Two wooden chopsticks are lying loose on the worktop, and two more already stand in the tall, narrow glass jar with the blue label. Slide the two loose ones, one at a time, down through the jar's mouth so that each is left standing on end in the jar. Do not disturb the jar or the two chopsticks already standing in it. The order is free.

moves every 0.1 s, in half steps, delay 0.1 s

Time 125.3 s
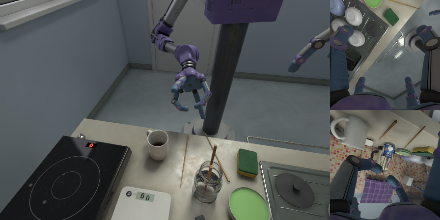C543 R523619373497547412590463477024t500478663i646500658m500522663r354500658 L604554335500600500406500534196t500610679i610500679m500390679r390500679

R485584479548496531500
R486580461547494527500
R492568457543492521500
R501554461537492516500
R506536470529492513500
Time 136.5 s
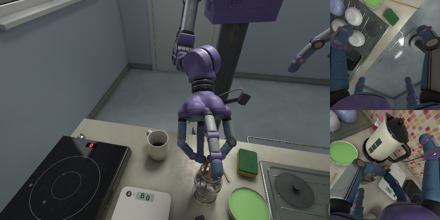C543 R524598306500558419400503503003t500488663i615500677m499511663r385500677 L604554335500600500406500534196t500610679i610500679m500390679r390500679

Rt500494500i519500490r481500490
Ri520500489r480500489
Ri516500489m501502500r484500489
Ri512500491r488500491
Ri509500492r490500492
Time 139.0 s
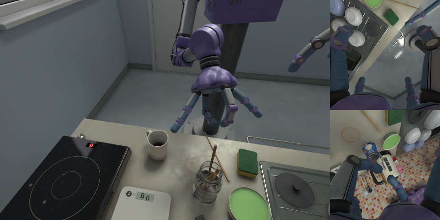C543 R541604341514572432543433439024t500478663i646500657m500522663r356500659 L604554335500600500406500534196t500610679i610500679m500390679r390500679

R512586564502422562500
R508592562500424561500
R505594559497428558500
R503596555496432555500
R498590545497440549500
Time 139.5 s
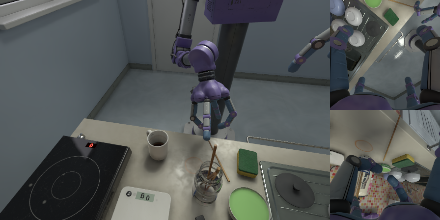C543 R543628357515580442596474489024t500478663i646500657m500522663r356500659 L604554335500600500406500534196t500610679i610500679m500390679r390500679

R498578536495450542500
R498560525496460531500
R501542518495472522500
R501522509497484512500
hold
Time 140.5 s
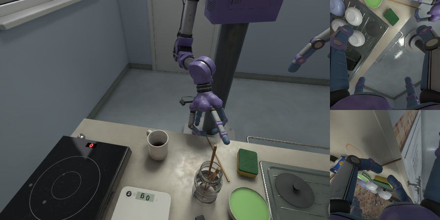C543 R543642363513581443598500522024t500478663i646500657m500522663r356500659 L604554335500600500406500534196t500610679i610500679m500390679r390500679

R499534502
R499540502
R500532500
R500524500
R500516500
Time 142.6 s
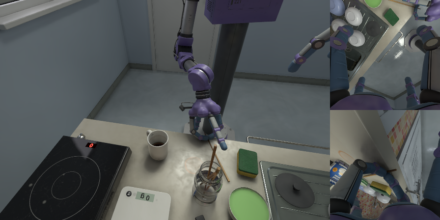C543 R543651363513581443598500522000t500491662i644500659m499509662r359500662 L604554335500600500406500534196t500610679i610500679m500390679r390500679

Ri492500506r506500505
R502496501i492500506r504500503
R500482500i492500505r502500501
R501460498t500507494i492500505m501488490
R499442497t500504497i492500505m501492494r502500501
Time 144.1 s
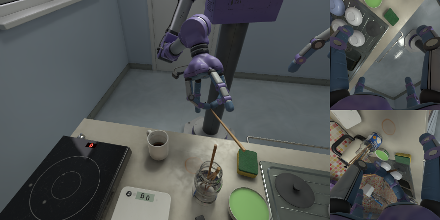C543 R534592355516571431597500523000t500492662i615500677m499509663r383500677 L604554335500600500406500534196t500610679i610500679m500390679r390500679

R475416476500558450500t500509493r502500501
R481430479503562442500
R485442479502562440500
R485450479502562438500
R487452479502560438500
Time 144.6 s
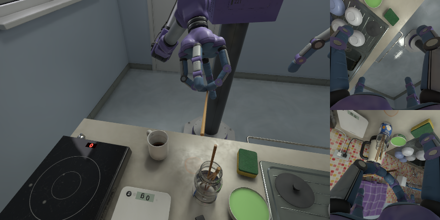C543 R528572349510565425585455472000t500492662i615500677m499509663r385500677 L604554335500600500406500534196t500610679i610500679m500390679r390500679

R490454478502560438500
R492456479502560438500
R492456477501558437500
R493456475501558435500
R494458473501556435500
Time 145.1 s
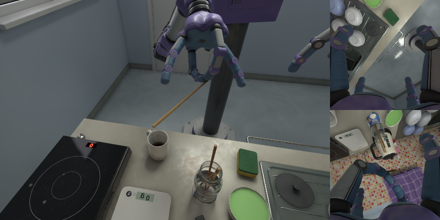C543 R525560343505562422523423441000t500492662i615500677m499509663r385500677 L604554335500600500406500534196t500610679i610500679m500390679r390500679

R495460472499556436500
R495460470499556436500
R499460467500556435500
R501460461498556434500
R503462458498556434500
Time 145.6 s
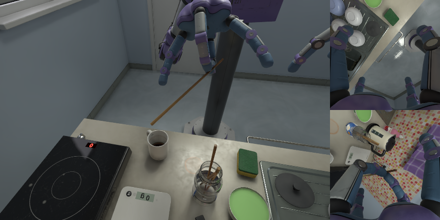C543 R524549334501560420447433448000t500492662i615500677m499509663r385500677 L604554335500600500406500534196t500610679i610500679m500390679r390500679

R505462452498554434500
R508462445497552436500
R512464440495550439500
R517468435497542446500
R519474434497534455500
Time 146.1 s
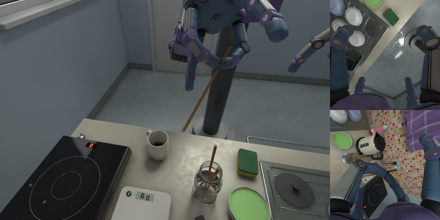C543 R526540320498559419403478486000t500492662i615500677m499509663r385500677 L604554335500600500406500534196t500610679i610500679m500390679r390500679

R518480438496526468500
R517488449496518479500
R512498466498510488500
R504510486
R501516498t500507494m501487490
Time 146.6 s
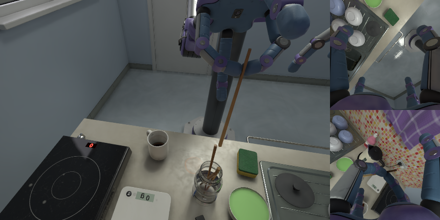C543 R530536307497559419400501504000t500492662i615500677m499509663r385500677 L604554335500600500406500534196t500610679i610500679m500390679r390500679

R499518502t500504496i499500500m501492493r501500500
R500516500t500503497m500493495
R500516500
R500510500i501500500r499500500
R500504500t500504497
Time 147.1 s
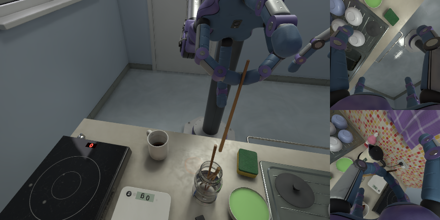C543 R530541307497558419400500504000t500491662i615500677m499508663r386500677 L604554335500600500406500534196t500610679i610500679m500390679r390500679

hold
hold
R500514500
R500530500
R500546500499498502500
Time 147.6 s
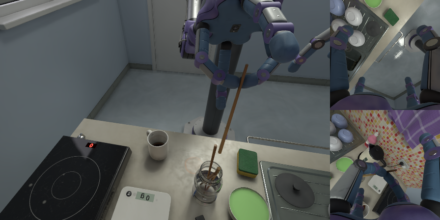C543 R530544307497558419400500504000t500491662i615500677m499508663r385500677 L604554335500600500406500534196t500610679i610500679m500390679r390500679

R500556500
R500568500
R500578500
R500586500
R503590499499500502500
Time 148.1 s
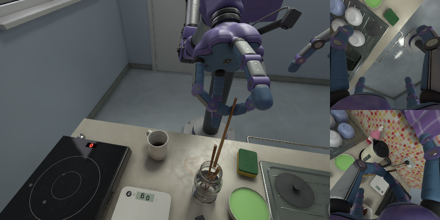C543 R530562307497558419400500503000t500491662i615500677m499508663r385500677 L604554335500600500406500534196t500610679i610500679m500390679r390500679

R510594498501500503500
R517594496500500504500
R517592496500500504500
R514590497502500505500
R510582498502500505500
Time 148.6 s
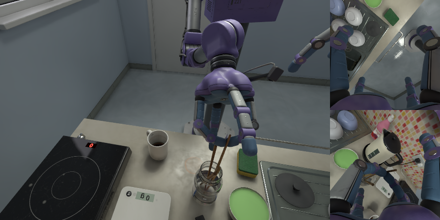C543 R533586306495559419400496503000t500491662i615500677m499508663r385500677 L604554335500600500406500534196t500610679i610500679m500390679r390500679

R505572498
R503560499
R502550501
R502536501
R500524500
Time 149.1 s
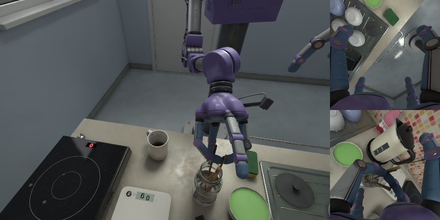C543 R534601306494559419400494503000t500491662i615500677m499508663r385500677 L604554335500600500406500534196t500610679i610500679m500390679r390500679

R499514502
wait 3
Rt500503498m500495496
Rt500501499m500498499
Rt500499500m500501500
Rt500495500i504500498m500505500r496500498
Rt500491500i516500491m500510500r483500491
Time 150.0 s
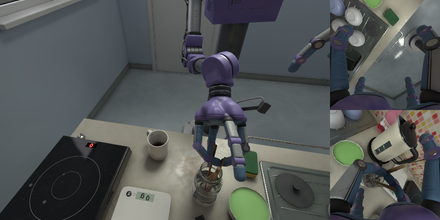C543 R534603306494559419400494503000t500490662i616500677m500510663r384500677 L604554335500600500406500534196t500610679i610500679m500390679r390500679

Ri517500491r483500491
Ri517500490r483500490
Ri515500490r486500490
Ri513500490r489500491
Rr492500493
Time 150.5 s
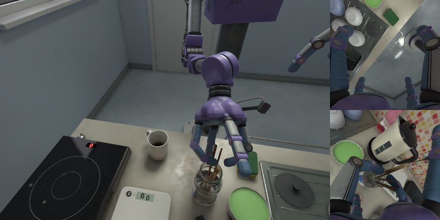C543 R534603306494559419400494503017t500482662i643500660m500518663r359500662 L604554335500600500406500534196t500610679i610500679m500390679r390500679

Ri504500496r494500495
Ri504500497
R501498498i504500496
R500486500i503500497
R500470500
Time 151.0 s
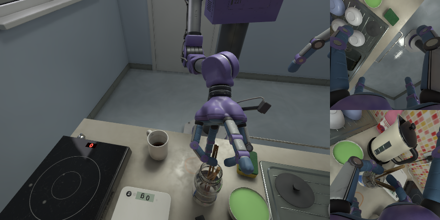C543 R534602306494559419400494503017t500482662i646500658m500518663r354500658 L604554335500600500406500534196t500610679i610500679m500390679r390500679

R499452502
R499440506
R501428522
R502424540
R505440565
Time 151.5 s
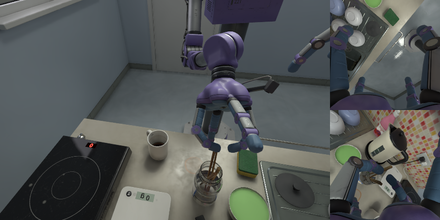C543 R534586311494559419400494503017t500482662i646500658m500518663r354500658 L604554335500600500406500534196t500610679i610500679m500390679r390500679

R505464585
R507484596
R507494596
R506500587
R505502574
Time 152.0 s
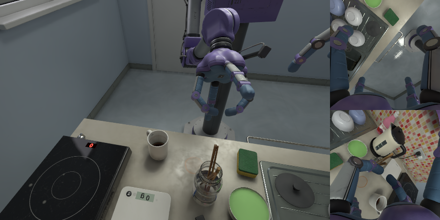C543 R536580334494558419400494503017t500482662i646500658m500518663r354500658 L604554335500600500406500534196t500610679i610500679m500390679r390500679

R504502558
R502504542
R501504524
hold
hold
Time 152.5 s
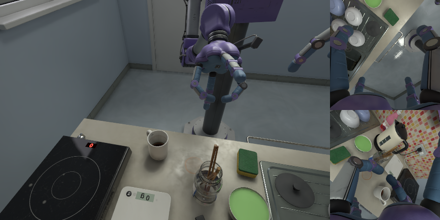C543 R537581344494559419400494503017t500482662i646500658m500518663r354500658 L604554335500600500406500534196t500610679i610500679m500390679r390500679

hold
hold
hold
hold
hold
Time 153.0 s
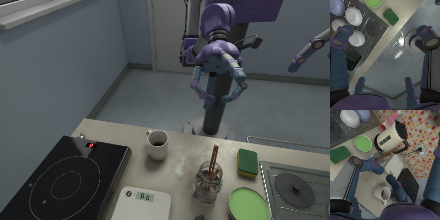C543 R537581344494559419400494503017t500482662i646500658m500518663r354500658 L604554335500600500406500534196t500610679i610500679m500390679r390500679

hold
hold
hold
hold
hold
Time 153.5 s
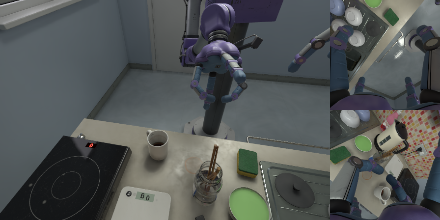C543 R537581344494559419400494503017t500482662i646500658m500518663r354500658 L604554335500600500406500534196t500610679i610500679m500390679r390500679

done
